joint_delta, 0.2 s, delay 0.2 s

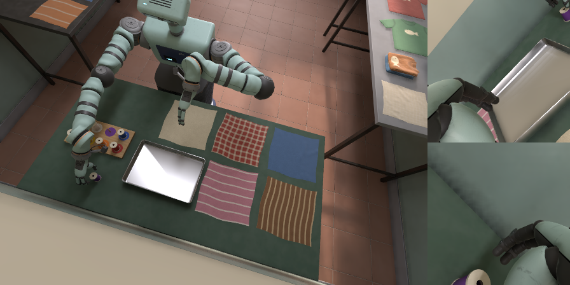R joints 108 26 -86 21 -110 62 -172, 812 -160 851, 0 0 -100, 100 -5 0, 49, tips 12 9 105, 18 70 105, 3 70 105. L joints 106 75 -50 128 122 -120 117, 485 161 1013, 0 0 -100, -100 0 0, 81, tips 13 10 103, 18 -89 104, 3 -89 105. Torso joints 118. Base. Camera 926 347 1754, -42 -4 -91, -26 96 8

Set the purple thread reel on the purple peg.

R492506497515496490516498t501502500i500498500m500499500 B500500500
